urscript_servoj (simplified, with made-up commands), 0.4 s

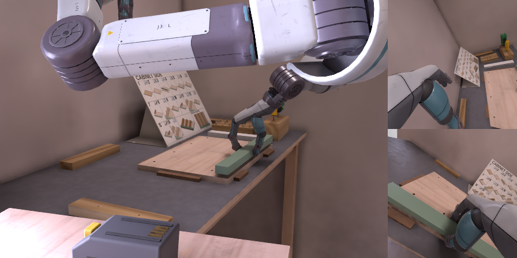R joints 103 49 -105 131 36 -60 68, 557 -56 899, 0 -1 -100, 87 49 0, 33, tips 23 29 153, 31 83 154, 6 83 154. L joints 96 47 -33 99 75 -99 11, 732 279 1313, 0 0 -100, -87 49 0, 119, tips 21 14 152, 30 -130 154, 6 -130 154. Torso joints 484. Base. Camera -450 855 1259, 80 -56 -21, -57 -82 0
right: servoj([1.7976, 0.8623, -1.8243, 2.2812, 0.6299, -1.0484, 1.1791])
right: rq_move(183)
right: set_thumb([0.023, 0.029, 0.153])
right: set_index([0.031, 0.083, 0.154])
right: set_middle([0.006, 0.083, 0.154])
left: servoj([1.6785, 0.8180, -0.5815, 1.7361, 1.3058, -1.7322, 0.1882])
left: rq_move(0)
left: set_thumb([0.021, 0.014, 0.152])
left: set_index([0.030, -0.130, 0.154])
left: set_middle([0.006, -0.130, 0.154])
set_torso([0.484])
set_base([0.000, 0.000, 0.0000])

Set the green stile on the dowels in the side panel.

right: servoj([1.7969, 0.8639, -1.8232, 2.2831, 0.6329, -1.0491, 1.1749])
right: rq_move(182)
right: set_thumb([0.023, 0.028, 0.153])
right: set_index([0.031, 0.084, 0.154])
right: set_middle([0.006, 0.085, 0.154])
left: servoj([1.6829, 0.8171, -0.5808, 1.7356, 1.3063, -1.7345, 0.1887])
left: set_thumb([0.021, 0.013, 0.152])
set_base([0.000, 0.000, 0.0002])
